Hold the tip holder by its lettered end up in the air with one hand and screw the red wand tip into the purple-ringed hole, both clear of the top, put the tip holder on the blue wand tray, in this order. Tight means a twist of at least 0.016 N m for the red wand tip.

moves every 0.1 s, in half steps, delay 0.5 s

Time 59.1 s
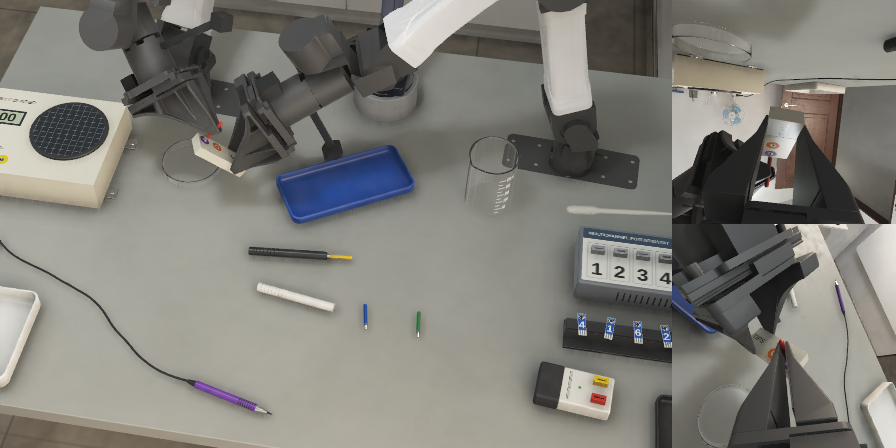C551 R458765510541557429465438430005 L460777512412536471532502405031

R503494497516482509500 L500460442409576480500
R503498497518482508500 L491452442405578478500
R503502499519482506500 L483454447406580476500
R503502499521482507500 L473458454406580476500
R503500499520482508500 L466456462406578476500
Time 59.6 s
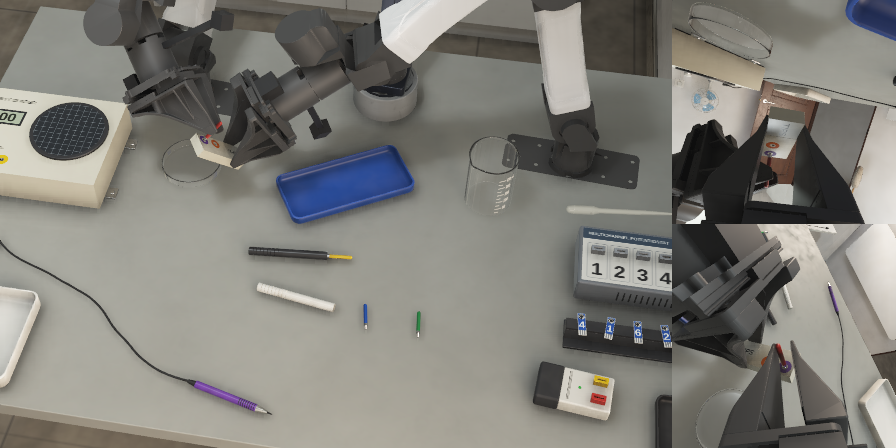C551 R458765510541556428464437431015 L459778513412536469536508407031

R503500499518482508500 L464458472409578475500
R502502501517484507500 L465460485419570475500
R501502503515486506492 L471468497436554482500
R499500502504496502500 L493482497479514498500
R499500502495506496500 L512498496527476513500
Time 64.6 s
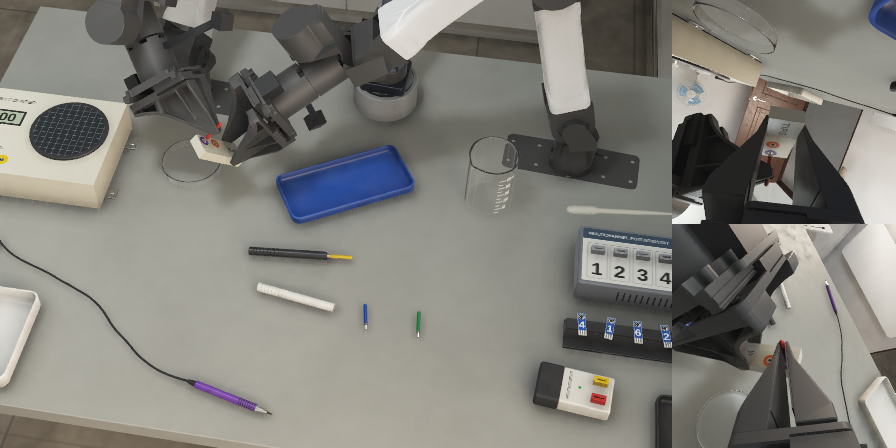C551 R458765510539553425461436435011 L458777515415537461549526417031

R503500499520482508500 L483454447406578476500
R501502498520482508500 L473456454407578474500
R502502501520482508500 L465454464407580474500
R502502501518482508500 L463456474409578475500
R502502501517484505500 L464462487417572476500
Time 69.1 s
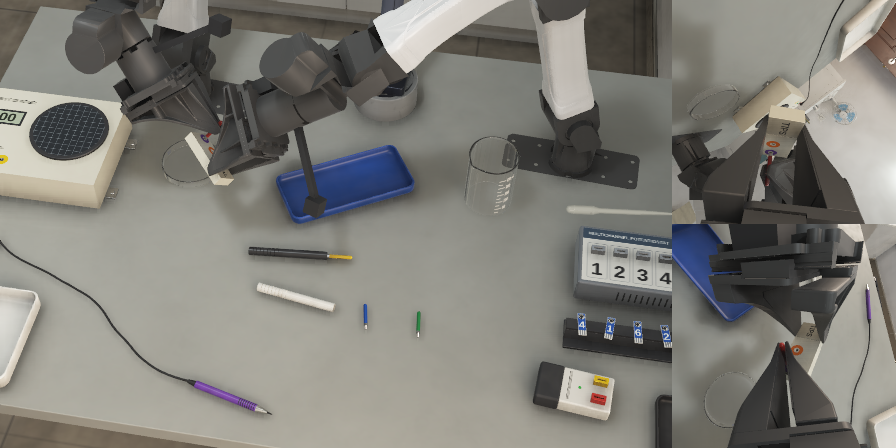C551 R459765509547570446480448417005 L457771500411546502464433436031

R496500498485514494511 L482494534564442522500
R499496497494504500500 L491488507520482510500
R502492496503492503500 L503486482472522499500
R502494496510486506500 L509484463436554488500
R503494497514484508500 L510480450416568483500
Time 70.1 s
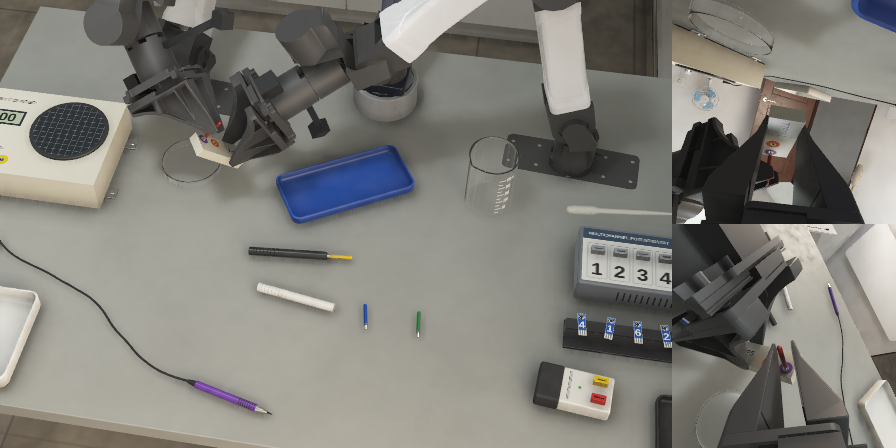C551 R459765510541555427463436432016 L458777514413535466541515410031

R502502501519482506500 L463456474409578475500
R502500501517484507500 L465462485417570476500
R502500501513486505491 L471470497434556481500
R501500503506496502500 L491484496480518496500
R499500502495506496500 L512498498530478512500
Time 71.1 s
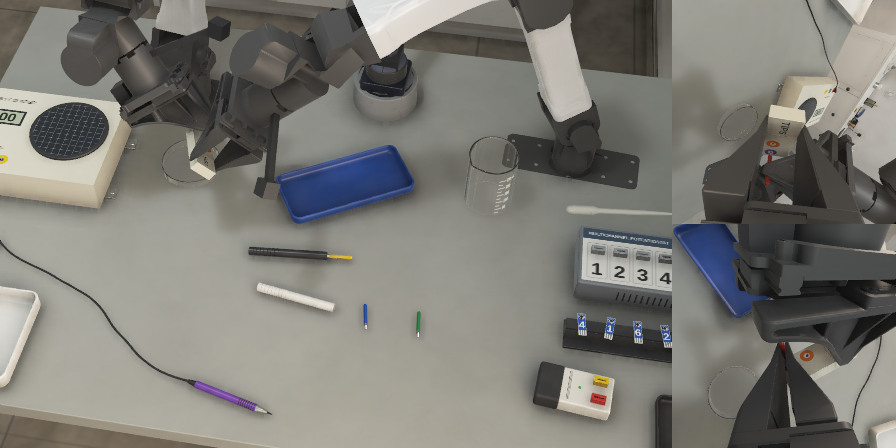C551 R459765509549576457489456411005 L452764496423563510436423496031

R503496503480516490500 L511514546593422532500
R504494502480516490500 L498510551594420530500
R504494502478516491500 L489506552592420529500
R502496501482514492500 L483500547582428527500
R498498499485512494510 L481496535562444522500
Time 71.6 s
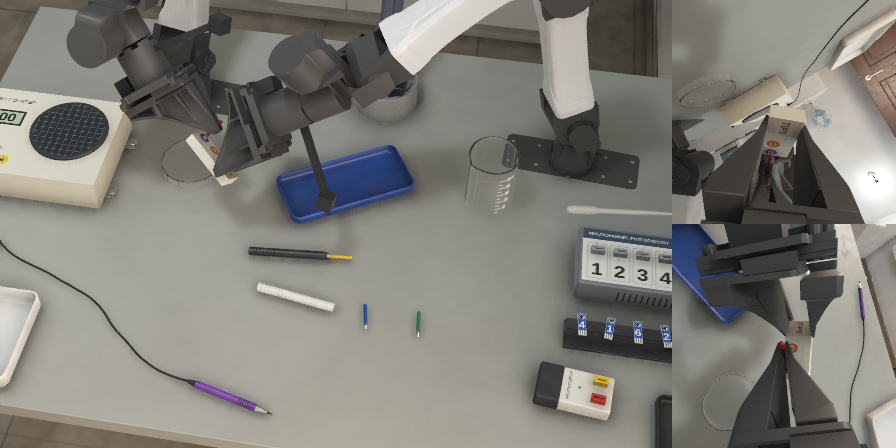C551 R458765510546567442477446419004 L458772502409541497477443421031

R501494498494502498500 L491490507520482510500
R503492497502492501500 L504488480472524499500
R503492497508486506500 L510486461436554488500
R505494498514482508500 L511480448417568481500
R503496499517482507500 L502462442409574480500
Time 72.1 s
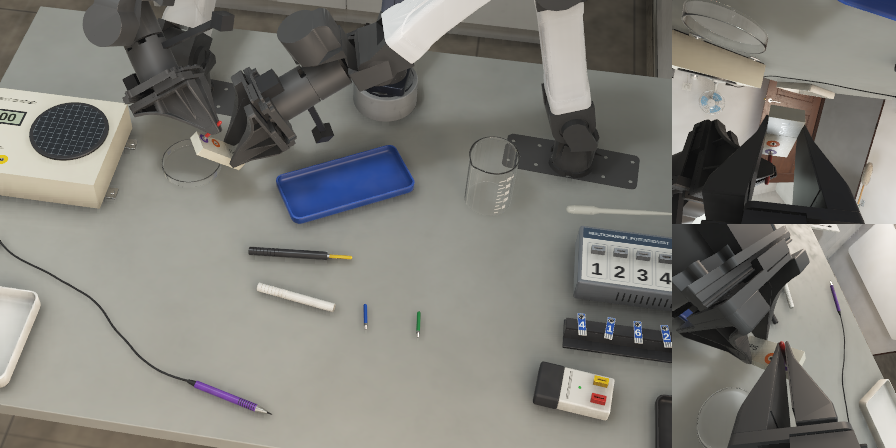C551 R458765510540555426463436433005 L459776514413535465542517411031

R503496499518482508500 L493452445404578480500
R503500499521482507500 L482452449403580477500
R503500499521482507500 L473456454404582475500
R502502501518482508500 L465456464407580474500
R502502501518482508500 L463458474409578473500
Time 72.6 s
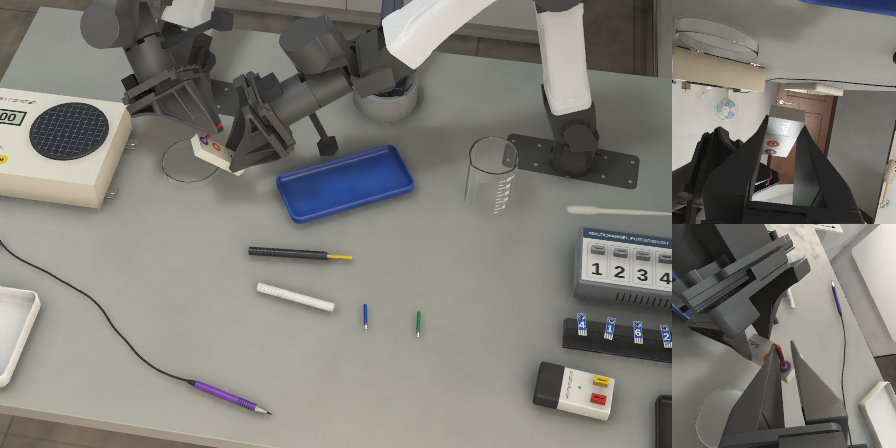C551 R459765510542558431467439428015 L459777510410534475524493403031

R502502501518484508500 L464462487419568475500
R502500501515486506500 L471470497432556481500
R501500503509490504500 L480480496457534489500
R499500502
L492494503496504500500
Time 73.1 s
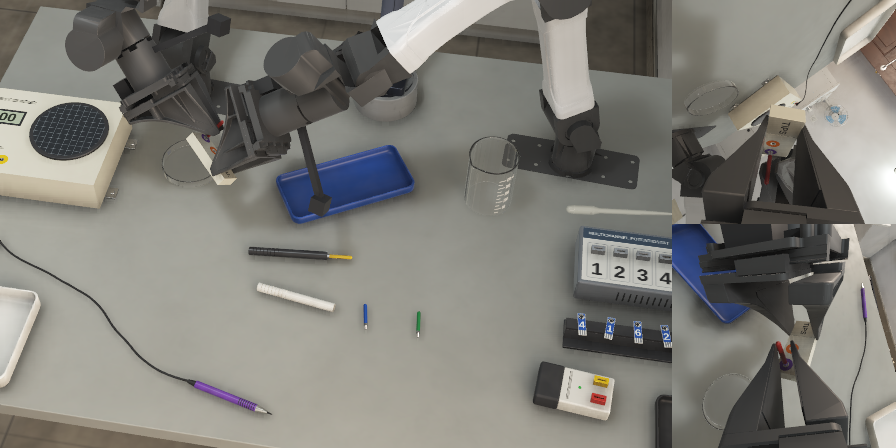C551 R459765509547570447482449416015 L456769498413549505456428446031

L492494503
R500498500499500502492 L493494501501500503500
R500498500496504498500 L504496500521484511500
R497498501491510496500 L516502502545464521500
R500500504486514492500 L526512511568444528500
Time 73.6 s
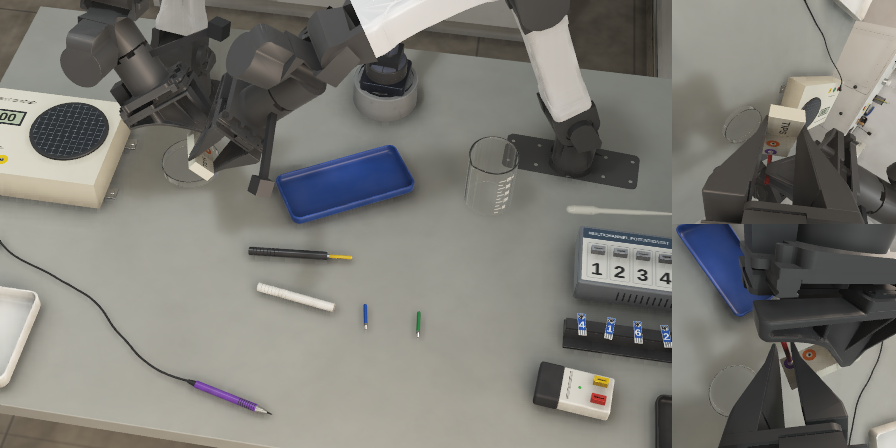C551 R459766509549577459491457410015 L451764497426566510434425504031

R501498503482516490500 L529516519580432531500
R502496501480516492500 L527518524590424533500
R502496501480518492500 L523516533592422534500
R502496501480518490500 L515512543594420535500
R501494503480516490500 L508508549594420535500
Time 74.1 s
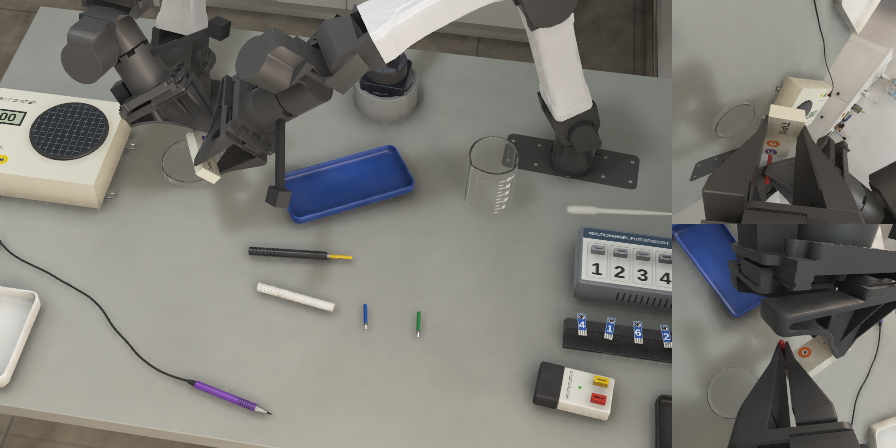C551 R459766509548575454487454412005 L454766497420559510441422479031

R503494503480514490500 L497504553594420535500
R504494502478514491500 L489502554591422531500
R502498501482514492500 L480496548582430527500
R498500499485512494511 L478492536564444524500
R501494498494502498500 L490486509519484512500
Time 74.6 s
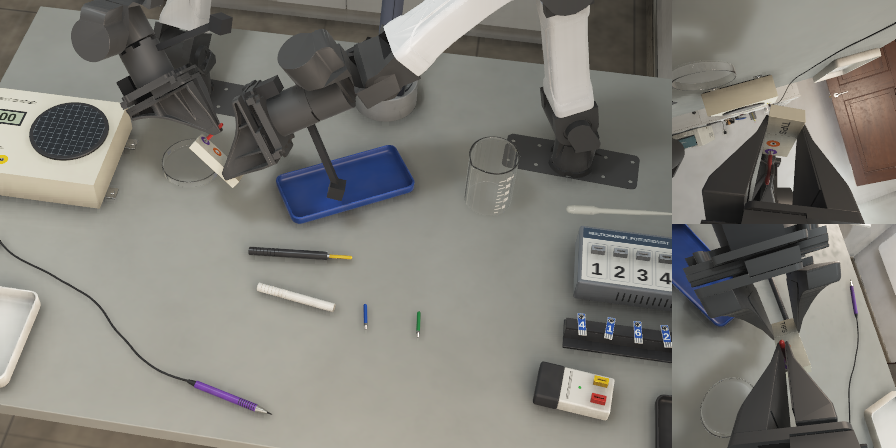C551 R458765510544564437472443423004 L460775505408537487498463407031

R505490498501492503500 L502484484472524499500
R505492498508486506500 L508482464436554488500
R503494499515484506500 L510476450416570483500
R503496499518482508500 L500460444408576481500
R503496499518482508500 L491452444406578481500
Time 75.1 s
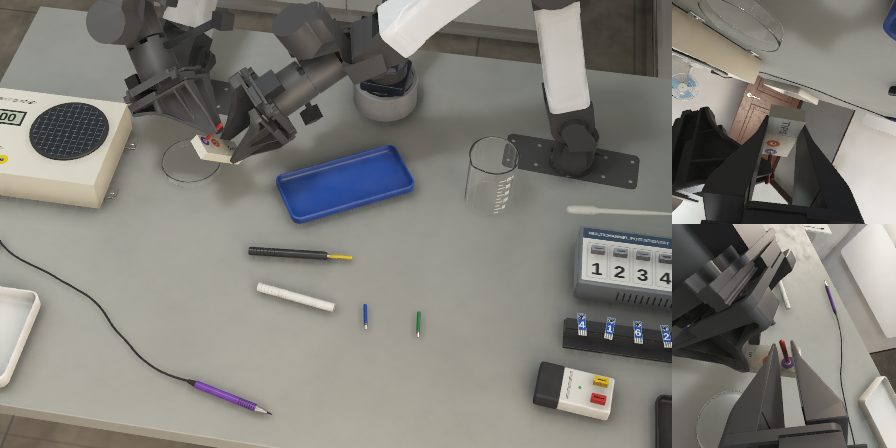C551 R458765510539552424461435435015 L458776515416536460551529419031

R504500500519480506500 L481454451406580476500
R503504499521482507500 L473456456407580474500
R503502499520482508500 L464456466406578476500
R502500501518482508500 L463460474409578475500
R502502501517482505500 L467464486417570476500
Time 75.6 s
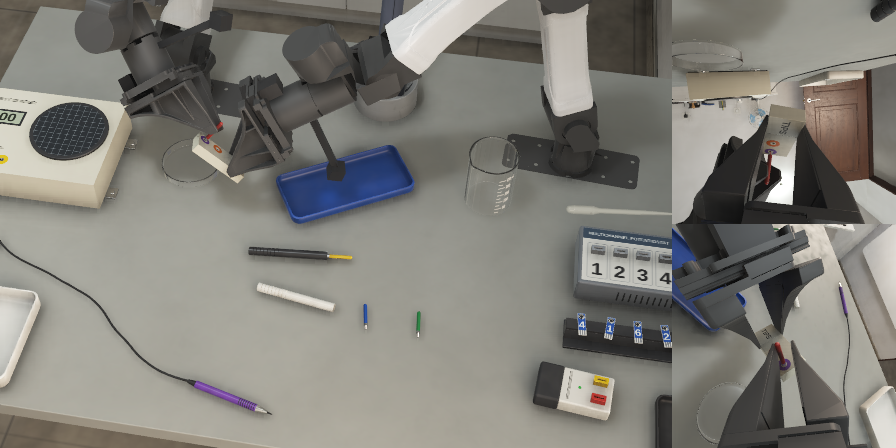C551 R458765510543561433470440426015 L460776507408535482510476403031

R501502503516486504491 L474470496436554482500
R501500503506496502500 L493484495480516496500
R499498502494506498500 L512498496528476511500
R499500502487514495500 L523514507564448524500
R501498503482516490500 L530522517581432529500
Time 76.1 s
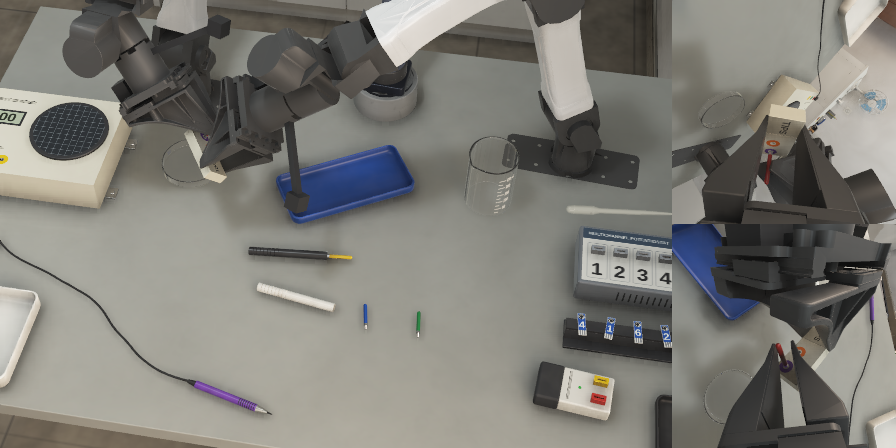C551 R459765509548573452486453413015 L454766497418557510443423473031

R501496503480518490500 L529522523590422533500
R502494501480518490500 L525520530592420534500
R502494501480518490500 L519516538595420533500
R502494501479516489500 L509512545595420533500
R503494503478516491500 L499510549594418530500
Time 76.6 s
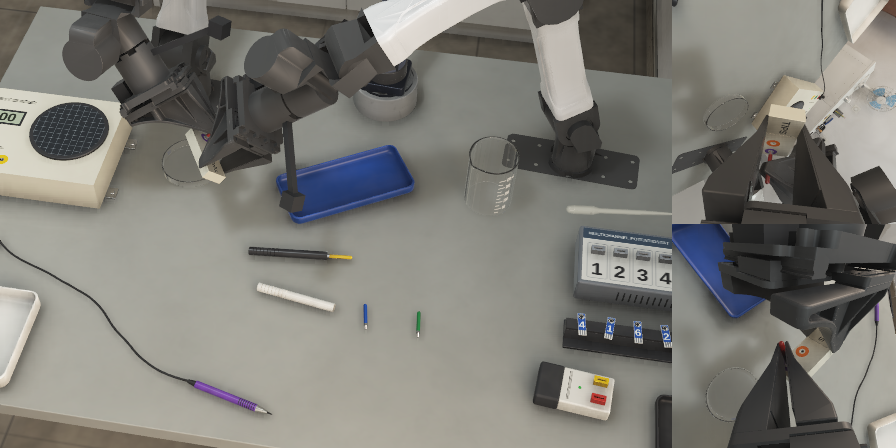C551 R459766509548574453486453413005 L454767498418556510444423470031

R503494503480516492500 L489508552592420529500
R501496503482514492500 L482502544582428527500
R498498499485510494511 L480498533564442522500
R503496499494502498500 L491492507520482510500
R504490500502492501500 L504488480473522497500
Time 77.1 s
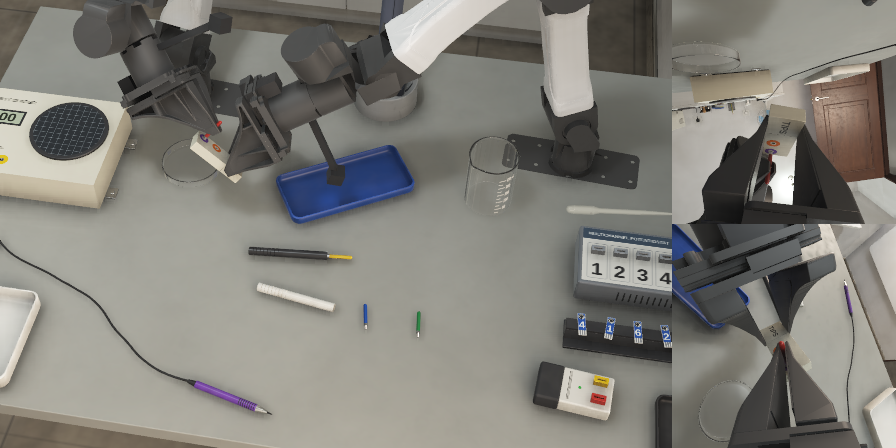C551 R458765510543561433469440426004 L459775508408535481511478403031

R503492497508486506500 L510486461436554488500
R503494497514482508500 L511480448416568483500
R503496497517482507500 L500462444408576481500
R503498499518482508500 L490448446406578481500
R503500499521482507500 L481450451405580478500
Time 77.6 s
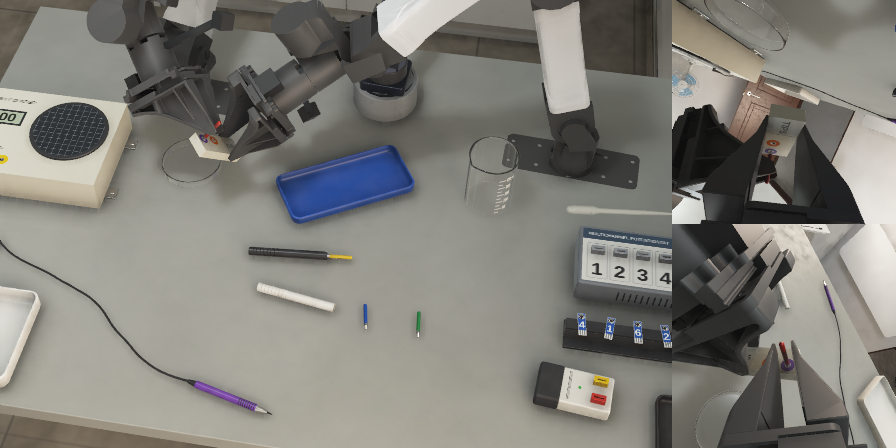C551 R458765510539553425461436434015 L458776515415535461548526416031

R503502499521482507500 L475454457406580476500
R503502499520482508500 L466454467406578476500
R504502502520482508500 L463456474409576475500
R502500501517484507500 L467464486419570477500
R501500503516486504500 L471472497431558478500
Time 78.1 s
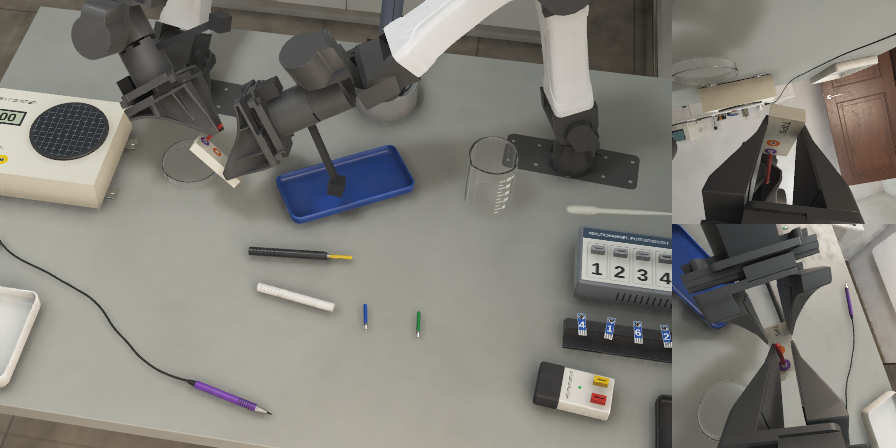C551 R459765509545564438475443422015 L459774503408539492488454412031

R501500503509490504500 L480482500458534487500
hold
L493494501496504500500
hold
hold
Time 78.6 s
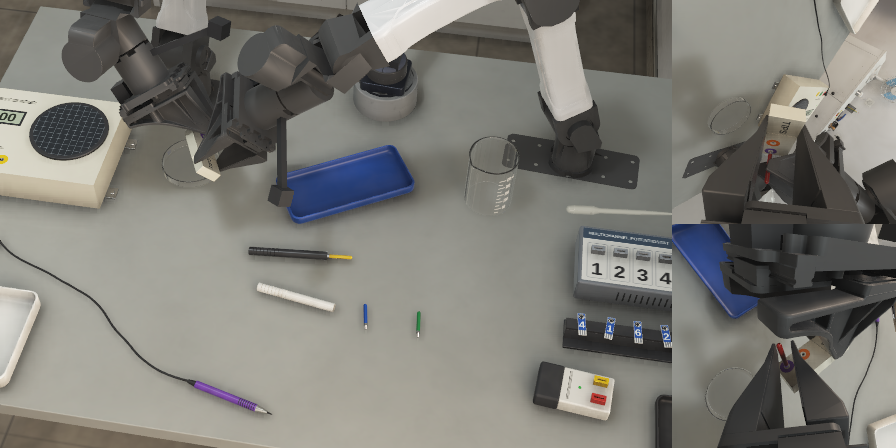C551 R459765509548575454487454412015 L453765497420559510440422482031

R499500502496504498491 L503496499521484511500
R499500502491510496500 L515500500547462522500
R500500504485514494500 L528514510570444529500
R499498502482516490500 L532518517582432532500
R497496501480518492500 L529520523590424533500
R497498501482518492500 L526520530593422532500
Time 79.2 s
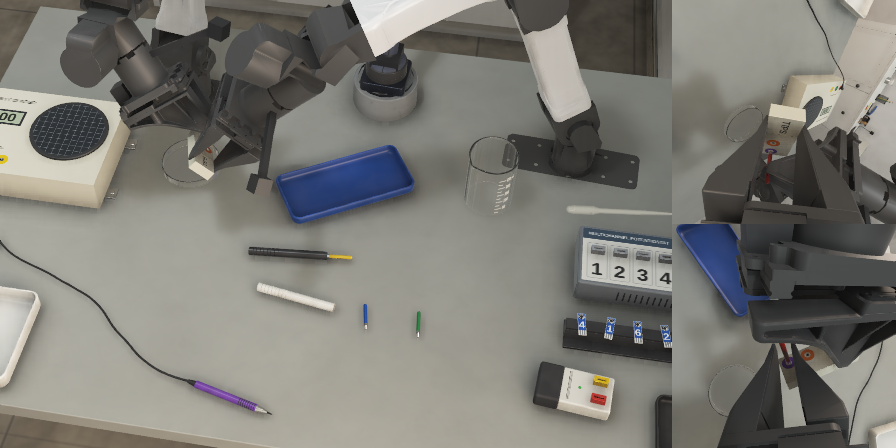C551 R459766509549577459491457410015 L451764497426566511434425505031

R499498502480518492500 L520518541595420533500
R500498500480518492500 L511514546595420531500
R500496500480518492500 L499510549594420530500
R500496500480516492500 L490504550590422529500
R497498501483516493500 L483500545582428527500
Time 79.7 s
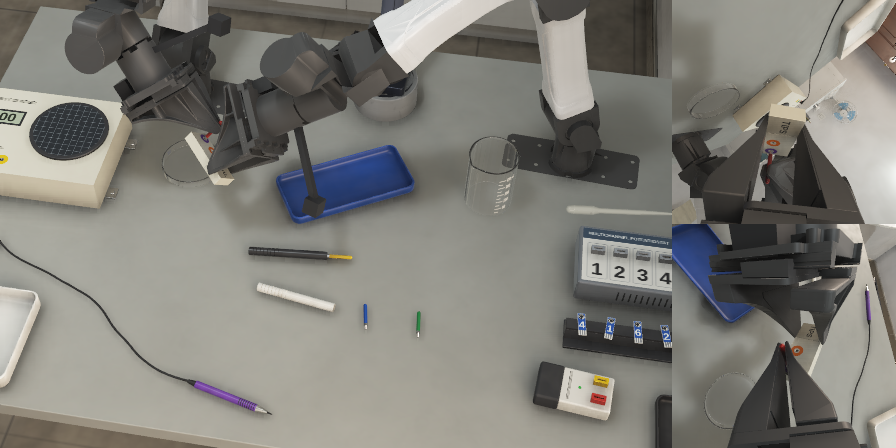C551 R459765510547569445480448417005 L457770500411545503464433436031

R496502498486514496510 L482494534564444522500
R499496497494504500500 L491488507519482512500
R500494496503494503500 L504486480470522499500
R502494496510486506500 L510486461436554487500
R502494496514484508500 L511480448417568481500
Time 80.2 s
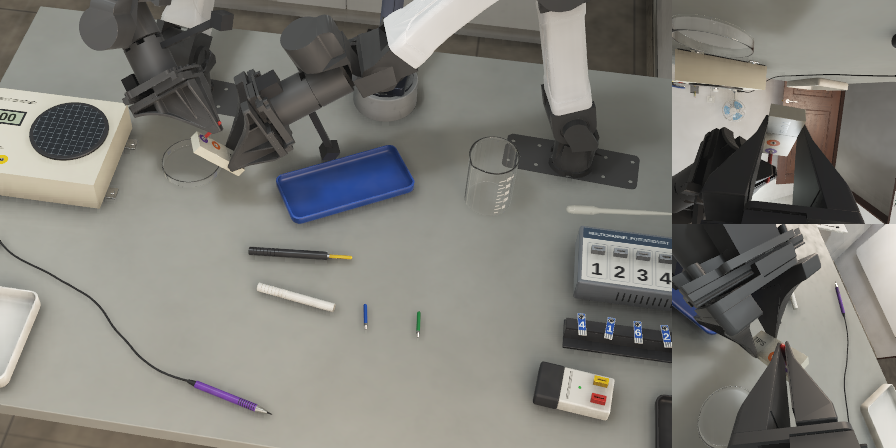C551 R459764510542556429465437430005 L459776512411534471532503405031

R503496499517482507500 L501462444408576481500
R503498499518482508500 L492450447406578481500
R503500499521482507500 L482454454407578479500
R503502499521482507500 L474456459406580476500
R502502501518482508500 L467454465406580476500
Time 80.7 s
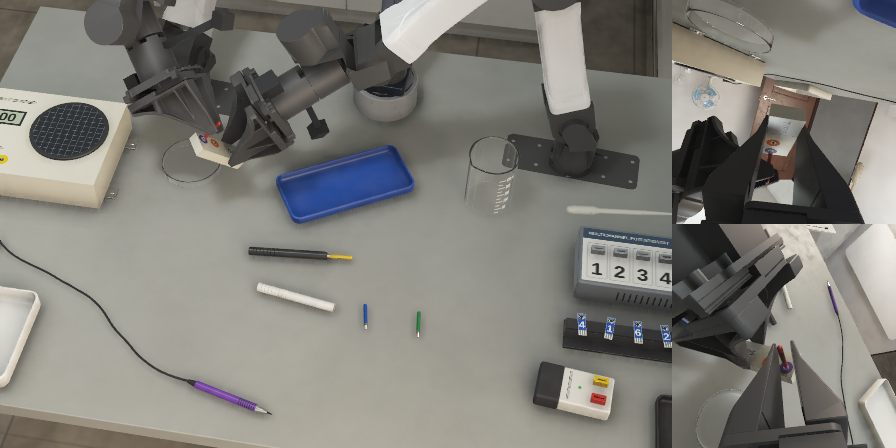C551 R459765510541556428464437431015 L459777512411534468536508407031

R502502501518482508500 L463456474407578474500
R502502501518482508500 L465462485417570476500
R502502501515486506492 L471470497434556481500
R501500503504496502500 L492482499480518496500
R499498502495506496500 L512496496527478513500
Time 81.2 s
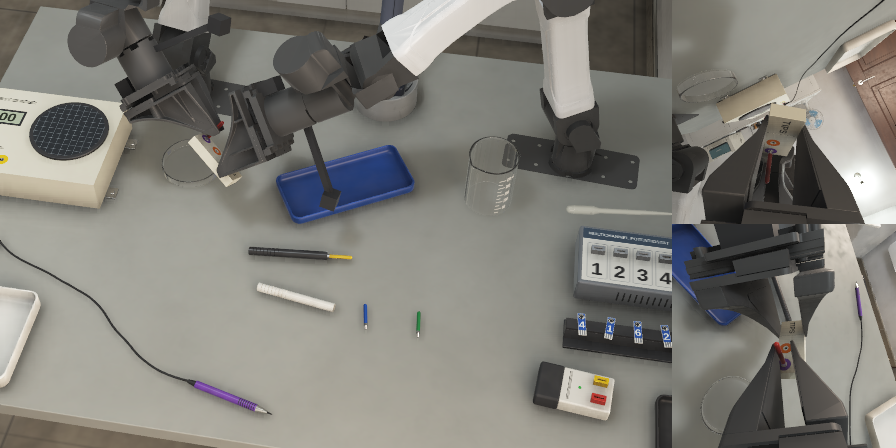C551 R459765509547568444478447418015 L458771500410544501468437429031

R499498502488512493500 L523514507564446524500
R501498503484516491500 L528522516583430530500
R501496503480518492500 L528522522588424532500
R502494501478516491500 L526520530592422534500
R502494501479516489500 L518518540593420532500
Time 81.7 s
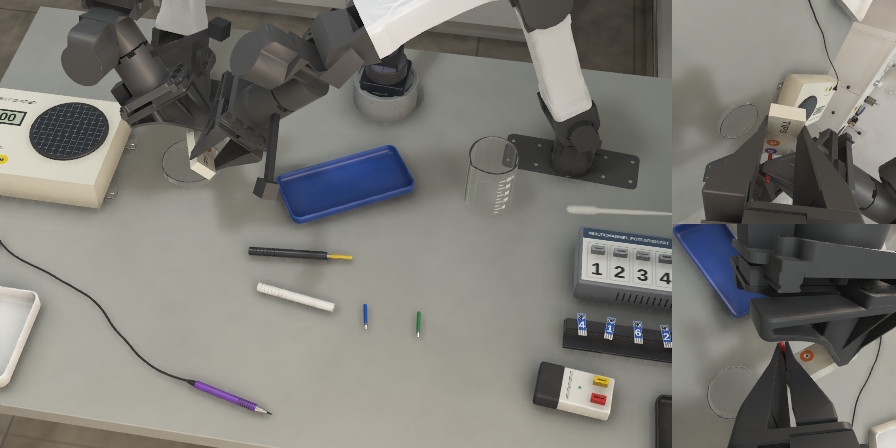C551 R459766509549576457489456411005 L452764497423563512436423496031

R502494501480516490500 L509516545595420531500
R503492503480516490500 L499510549594420530500
R504494502479516489500 L490506550592422529500
R502496501480514492500 L483502545582428527500
R500500500485510494511 L480496533562444522500
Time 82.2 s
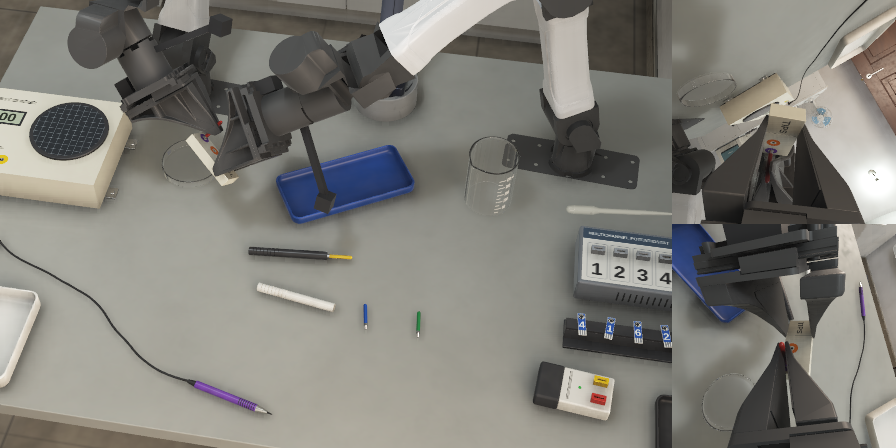C551 R459765510545567442477445419005 L458772502409540498477443422031

R500492500494502500500 L491490507520482510500
R504488500502492501500 L503488482473524497500
R505490498509486504500 L509486463436554488500
R503494497515484506500 L510478450416568483500
R503498499518482508500 L501460444408576481500
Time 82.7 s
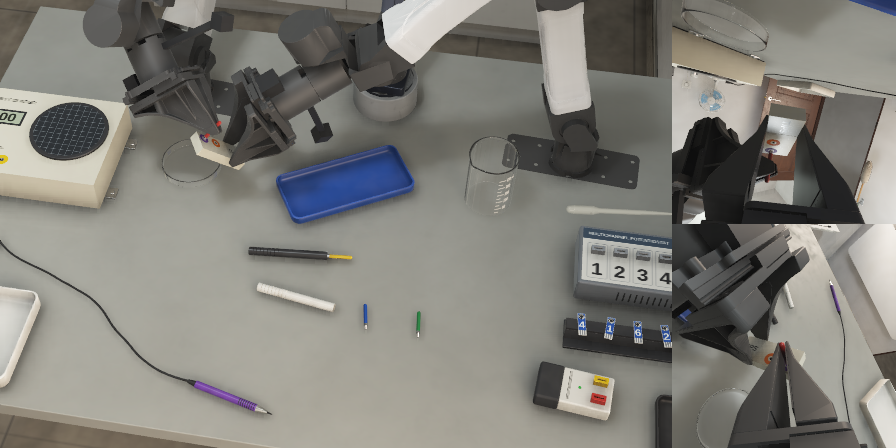C551 R458765510540554426462436433005 L458776514413534465543517411031

R503498499518482510500 L490450446406578481500
R503500499518482508500 L481454451406578476500
R503502499521482507500 L475456457406580476500
R502502501521482507500 L467458465407580474500
R502502501520480508500 L463460474409578475500
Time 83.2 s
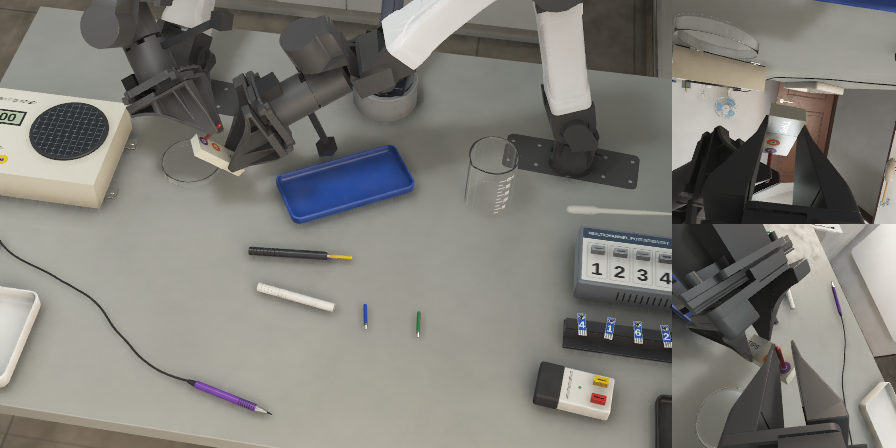C551 R459765510542558431467439428016 L459777510409533475524492403031

R501502503518482508500 L467464486417570476500
R501500503515486506500 L473472497432556481500
R501500503 L481482499458534487500
L487488499
R499500502502498501500 L493492501496504500500
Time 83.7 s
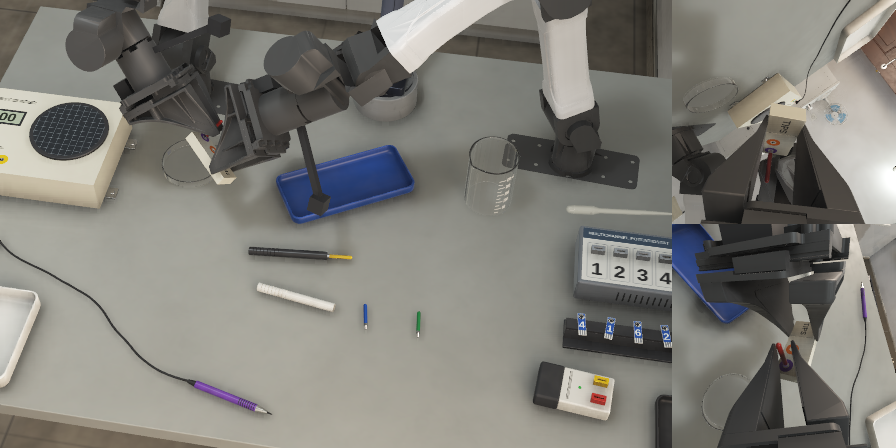C551 R459765509547571447481449416016 L456769499413549506456428446031

hold
L492494503
R500498500499500502491 L495494502500500504500
R500498500496504498500 L504496502521484511500
R500498500491510496500 L516502502545464521500
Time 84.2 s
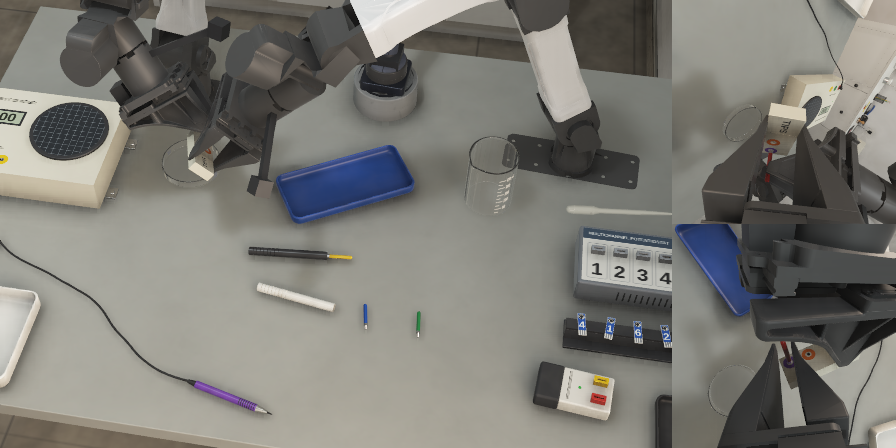C551 R459766509549577458491457410016 L451764497426566511434425504031

R504496502486512492500 L526508511567444528500
R504494502480516490500 L527514518582432532500
R500494500478518491500 L525516523589424535500
R501494503480516490500 L520516534591422536500
R502494501480516490500 L515518543592422534500
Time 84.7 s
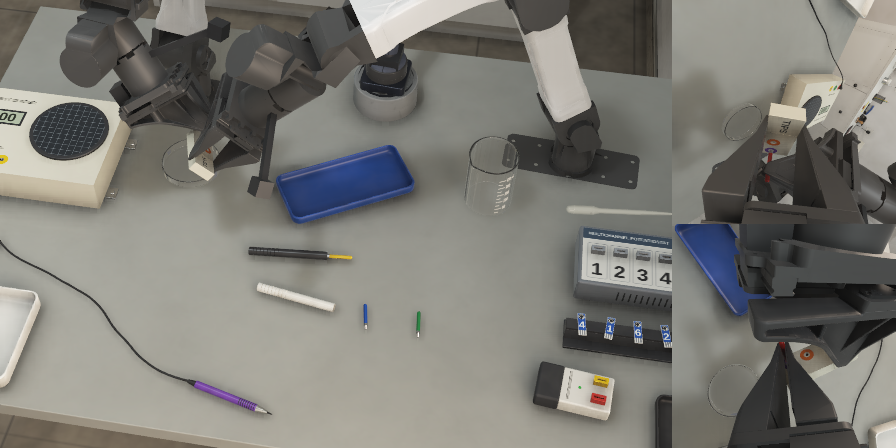C551 R459766509549577458490457410004 L452764497424564512435424498031

R504494502479516489500 L508520549595420533500
R504492502477516488500 L497510553594420530500
R504490502479514489500 L489502554592422529500
R503494499482514492500 L483496547581430529500
R501498498485512494511 L480492537564446524500
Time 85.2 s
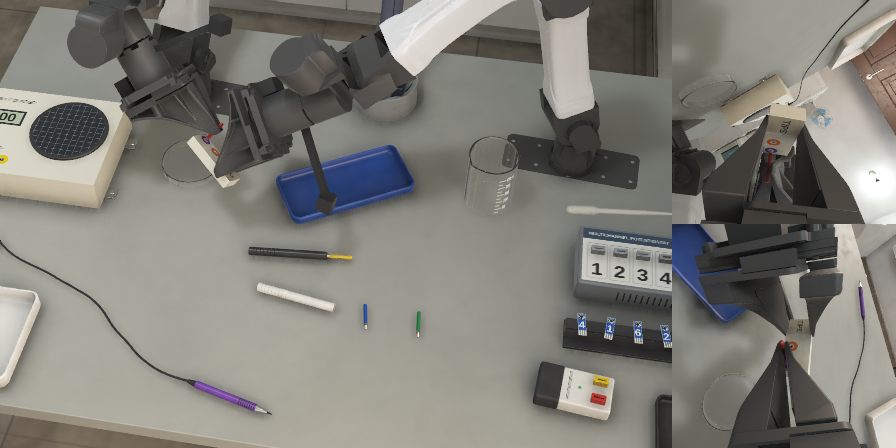C551 R458765510545568442477446419004 L458772502409541498476442422031

R501494498492502499500 L491488511519484512500
R503492497501492503500 L502484484474524500500
R505492498510486506500 L507484466436554487500
R503494497515484506500 L509478452417568481500
R503496499517482507500 L501462446408576481500
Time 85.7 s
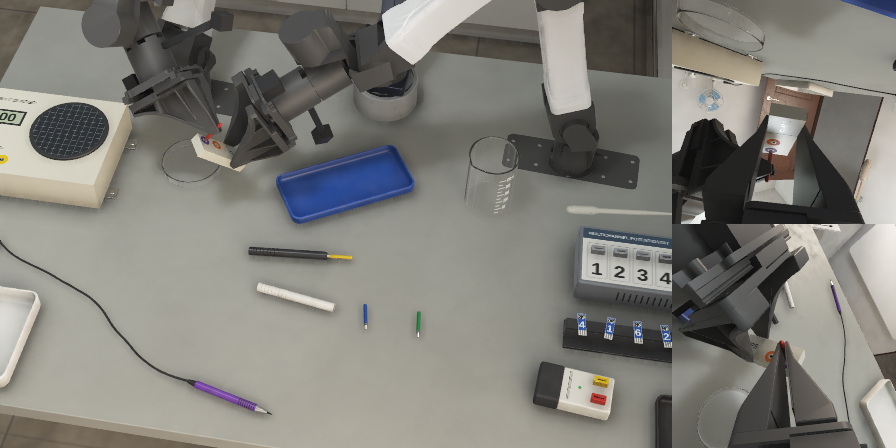C551 R458765510540555426463436432004 L459776514413534464543517411031

R503498499518482508500 L492454447406578481500
R503500499521482507500 L483458452406578476500
R503500499521482507500 L475458457407580474500
R502500501518482508500 L467456465407580474500
R502500501518482508500 L465458475409578475500
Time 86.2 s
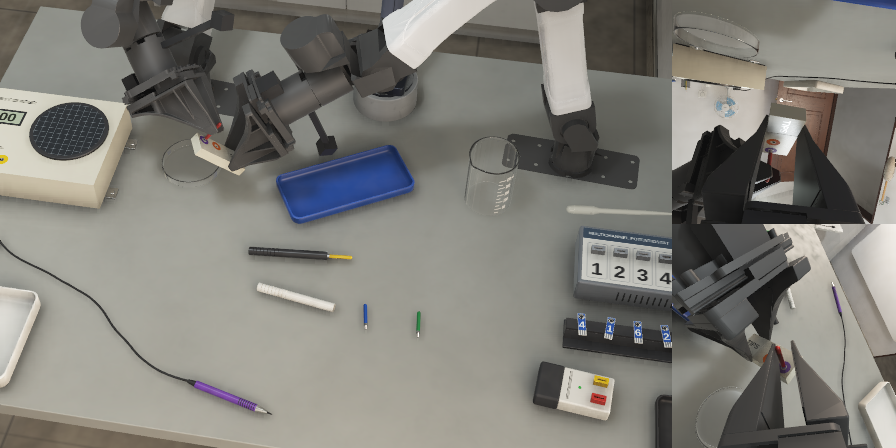C551 R459765510542558431467439428015 L459776510409533474524492403031

R502502501518482508500 L468464489417570476500
R502502501515486506491 L473472497434556481500
R501500503504496502500 L492484494482516497500
R499498502493506495500 L510498498529476514500
R499498502488512493500 L522514509564446524500
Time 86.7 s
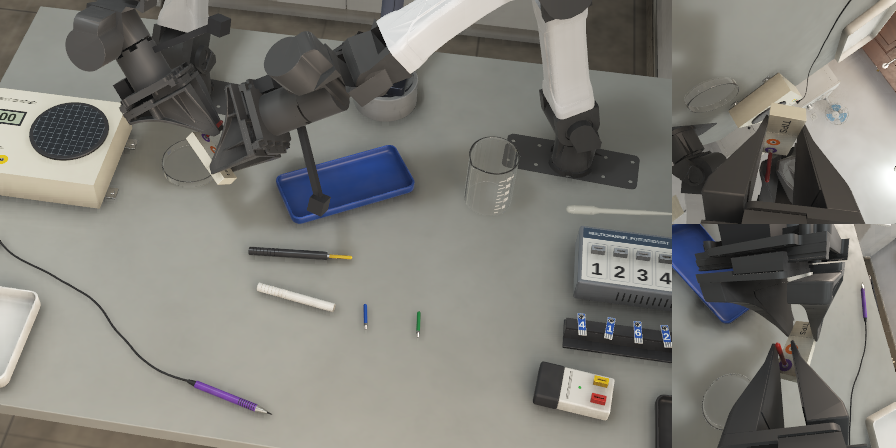C551 R459765509547571447481449416015 L456769499413548507456428446031

R503498503482516490500 L527522518581432529500
R502494501480516492500 L528520522588424532500
R504494502479516489500 L524520532592420534500
R504494502479516489500 L516522539593420532500
R503494503479516489500 L509522547594422530500
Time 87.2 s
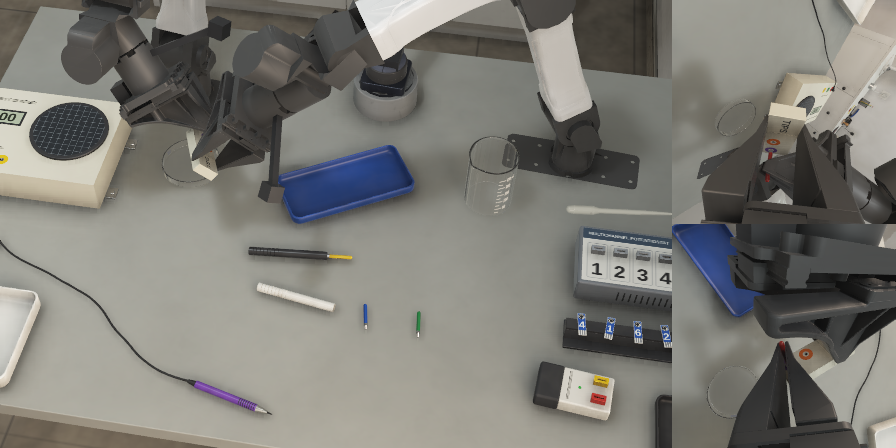C551 R459766509548575455488455411004 L453765497421560512439422486031

R506490502479516489500 L498512551595420531500
R506490502479514489500 L490506550594420530500
R501494503480514492500 L483500545582428527500
R501498503485510494511 L482496534562444522500
R504492500494500498500 L491490505518484510500
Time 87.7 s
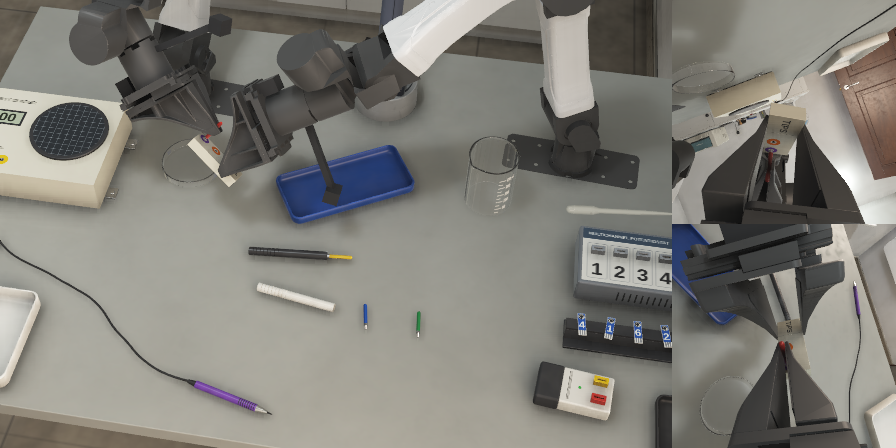C551 R458766510544565438474444422004 L459773504407537491491455411031

R507488499502490501500 L503486482473524497500
R505490498509486504500 L509484463438554487500
R503494497515484506500 L509478452418568483500
R503496497517482507500 L499462445407576483500
R504498500518480508500 L490450446404578482500
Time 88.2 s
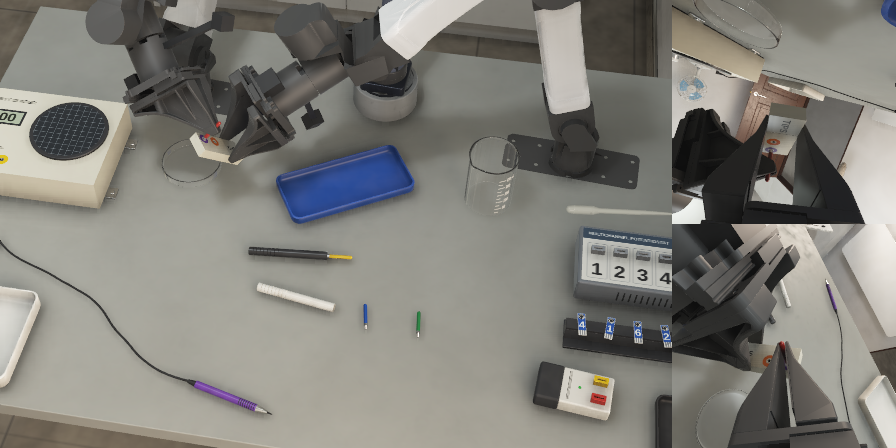C551 R458765510538553424461435435013 L458776515415535460550527417031

R504500500518482508500 L483454452405578478500
R503502499521482507500 L475456457406580476500
R502502501521482507500 L466454467407580474500
R502502501520482508500 L463456474409578475500
R502502501517482507500 L466462488417570476500
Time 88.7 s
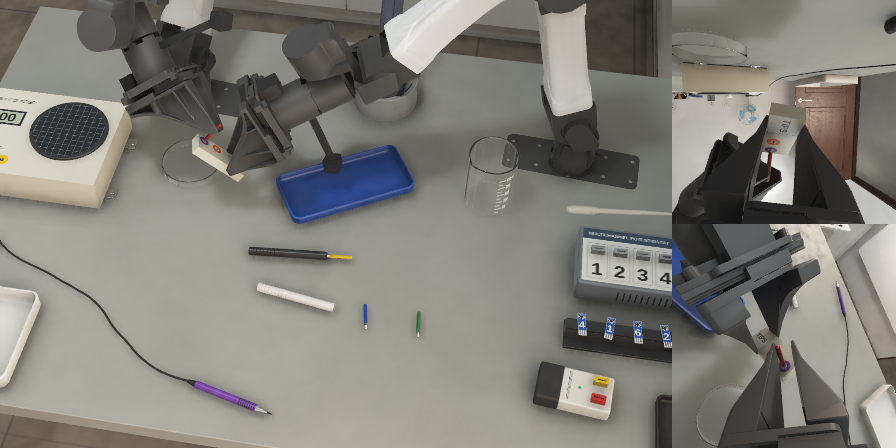C551 R459764509543561433470440426016 L459775507407534482510476403031

R502500501515486506500 L470472499430558480500
R502500501509492504500 L482484497460534488500
L489492500483514495500
R499500502
hold
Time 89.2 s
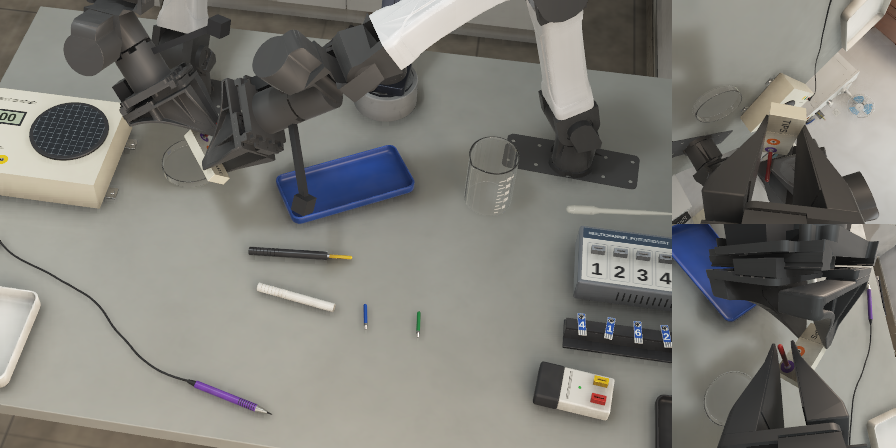C551 R459765509548573451484452414016 L454767498416554510447423464031

R499500502502498501491 L494492500502498505500
R497500501496502498500 L504494500521482513500
R498500504491508496500 L515500500545464521500
R500500504485514494500 L524508510568444528500
R499496502482516492500 L527514518582432532500
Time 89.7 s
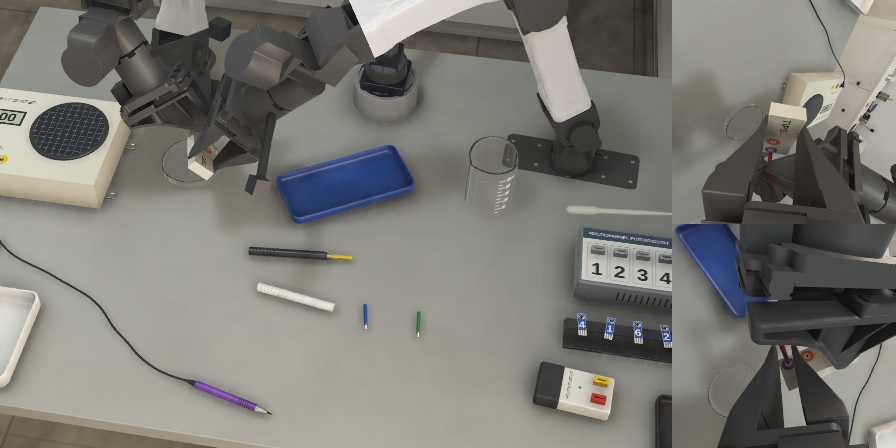C551 R460765509549577458490457410016 L451764498426566513434425505031

R500496500480516492500 L528516522589422535500
R500496500480518492500 L525516530592422534500
R501498503480518490500 L518520540595420533500
R499496502480518490500 L509520545594420530500
R502496501478516491500 L500512548594420530500
